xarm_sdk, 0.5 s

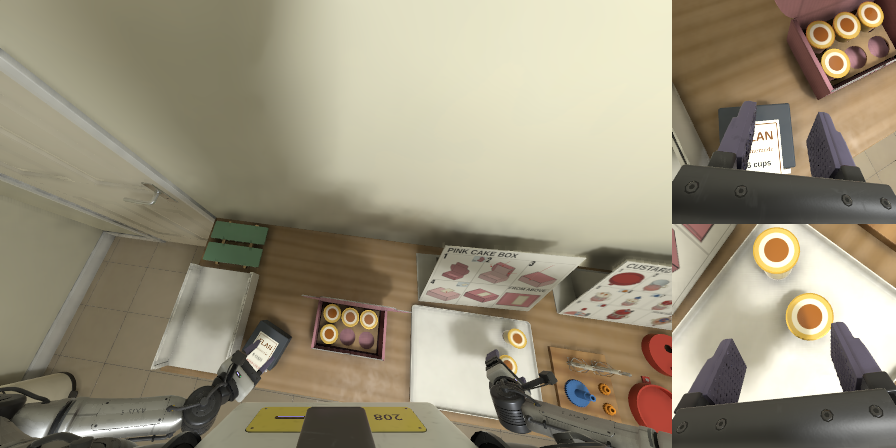R 50 -526 122, 31 -55 -77, -79 -60 11, 80. L 101 212 202, 52 -49 -70, -69 -73 0, 50. Base. Head 0 69. Camera 216 0 932, 36 0 -93, 0 -100 0
right.set_servo_cartesian([50.1, -526.4, 121.6, 171.8, -38.8, -47.4])
right.set_gripper_position(727)
left.set_servo_cartesian([101.4, 212.2, 201.7, -179.9, -45.2, -43.3])
left.set_gripper_position(449)
base.move(0.0, 0.0, 0.0)
head.move(0.0, 68.7)

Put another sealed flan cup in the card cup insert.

right.set_servo_cartesian([43.3, -580.9, 106.5, 169.9, -39.4, -51.4])
left.set_servo_cartesian([101.3, 212.3, 202.0, -179.9, -45.2, -43.3])
base.move(0.0, -0.1, 0.0)
